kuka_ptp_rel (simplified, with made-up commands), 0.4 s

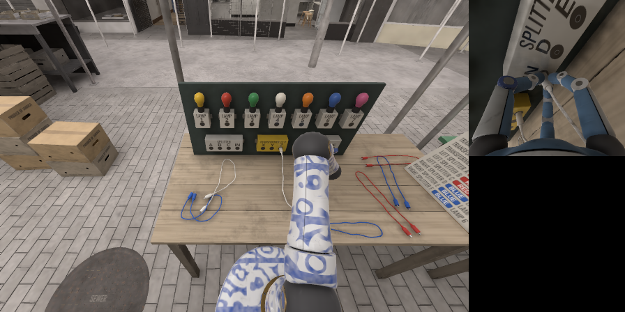R joints 6 61 -32 94 -39 -54 -135, 714 -244 102, 90 -1 -43, -43 1 -90, 9, tips 0 -13 144, 8 6 145, -12 9 145. Torso joints 569. Base. Head 0 46. Camera 18 151 775, 70 0 -72, 0 -100 0

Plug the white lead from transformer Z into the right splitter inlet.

PTP_REL {A1 0.18, A2 -0.34, A3 -0.15, A4 2.12, A5 0.93, A6 -2.52, A7 -1.69}
GRIP(20.8)
SET_base({forward 0.5, left -0.1, turn_left 0.05})
